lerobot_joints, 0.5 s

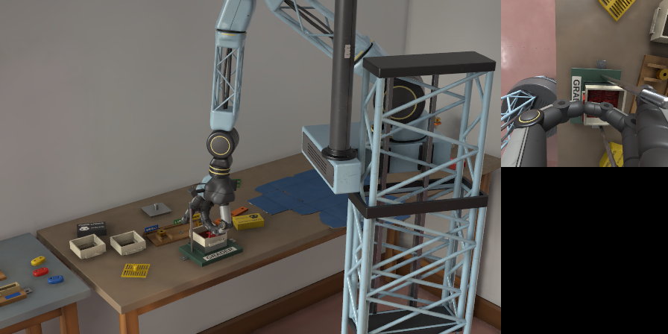R joints -67 47 5 128 1 -2 43, 208 487 86, -2 13 -99, 91 42 4, 0, tips 0 -12 158, 30 102 174, 0 8 160, -30 95 177. Torso joints 629. Base. Camera -1707 788 1078, 90 -20 -38, -21 -98 0
{"j1.pos": -66.7, "j2.pos": 47.4, "j3.pos": 4.9, "j4.pos": 128.2, "j5.pos": 1.5, "j6.pos": -2.3, "j7.pos": 43.1, "grip.pos": 0, "thumb_x.pos": 0.0, "thumb_y.pos": -11.5, "thumb_z.pos": 157.8, "index_x.pos": 30.3, "index_y.pos": 102.0, "index_z.pos": 174.0, "middle_x.pos": 0.0, "middle_y.pos": 7.7, "middle_z.pos": 159.6, "ring_x.pos": -30.3, "ring_y.pos": 94.7, "ring_z.pos": 176.6, "t1.pos": 629.4, "forward.pos": 0.0, "left.pos": 0.0, "turn_left.pos": 0.0}

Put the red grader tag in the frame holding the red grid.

{"j1.pos": -65.4, "j2.pos": 49.7, "j3.pos": 5.5, "j4.pos": 127.1, "j5.pos": 0.8, "j6.pos": -2.9, "j7.pos": 42.3, "grip.pos": 0, "thumb_x.pos": 0.0, "thumb_y.pos": -5.2, "thumb_z.pos": 153.8, "index_x.pos": 30.3, "index_y.pos": 107.9, "index_z.pos": 169.6, "middle_x.pos": 0.0, "middle_y.pos": -1.8, "middle_z.pos": 154.1, "ring_x.pos": -30.3, "ring_y.pos": 94.4, "ring_z.pos": 176.8, "t1.pos": 629.4, "forward.pos": 0.0, "left.pos": 0.0, "turn_left.pos": 0.0}
